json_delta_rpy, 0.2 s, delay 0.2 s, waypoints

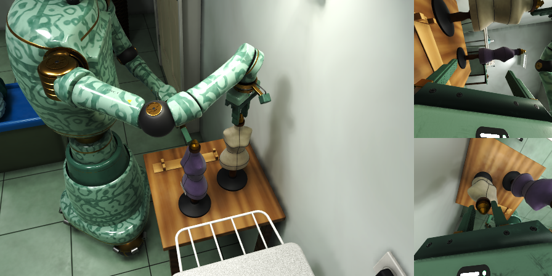R 577 -243 322, 0 0 -100, -65 -76 1, 37. L 396 -117 128, 35 -94 -2, -32 -14 94, 110. Base. Camera 428 -1039 1093, 4 68 -74, 100 -3 3

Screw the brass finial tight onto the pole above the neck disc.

{"right": {"position": {"x": -0.3, "y": 0.2, "z": -0.5}, "rotation": {"roll": 0.2, "pitch": 0.5, "yaw": 54.7}}, "left": {"position": {"x": -0.3, "y": 0.5, "z": 0.5}}, "base": {"forward": 0.5, "left": 0.9, "turn_left": 0.0}}
